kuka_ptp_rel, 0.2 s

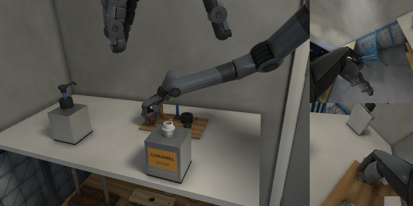R joints 10 41 -6 61 31 -38 20, 557 -584 836, 1 -1 -100, 91 -41 1, 9, tips 17 33 124, 24 57 125, 6 60 125, -13 41 61. L joints 68 52 -42 119 57 -100 68, 571 87 1291, 0 0 -100, -100 0 0, 96, tips 17 13 122, 29 -106 123, 6 -107 125, -18 -107 121. Torso joints 796. Base. Camera 620 357 1322, -8 -92 -39, -99 12 -6

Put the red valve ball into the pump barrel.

R: PTP_REL {A1 -3.53, A2 0.95, A3 1.90, A4 9.29, A5 -2.26, A6 -5.55, A7 3.62}
R: GRIP(0.0)
L: PTP_REL {A1 -0.06, A2 0.07, A3 0.06, A4 0.03, A5 0.03, A6 0.03, A7 -0.04}
